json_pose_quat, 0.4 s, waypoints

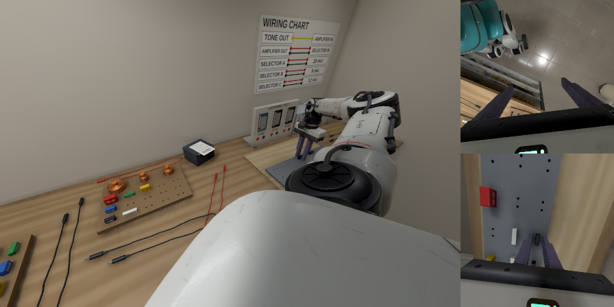R 61 -810 896, 0 0 -100, 82 -57 0, 27. L 270 330 1143, 0 0 -100, 0 100 0, 128. Base. Head -64 35. Camera 108 -79 1355, 36 -74 -57, -90 -44 0
{"right": {"position": [0.061, -0.810, 0.896], "rotation": [0.000, -0.887, -0.462, -0.002], "gripper": 0.027}, "left": {"position": [0.270, 0.330, 1.143], "rotation": [0.000, 0.000, 1.000, 0.000], "gripper": 0.128}, "base": [0.000, 0.000, 0.000], "head": [-1.121, 0.607]}

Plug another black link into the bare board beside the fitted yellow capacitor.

{"right": {"position": [0.061, -0.811, 0.896], "gripper": 0.000}, "head": [-1.119, 0.607]}
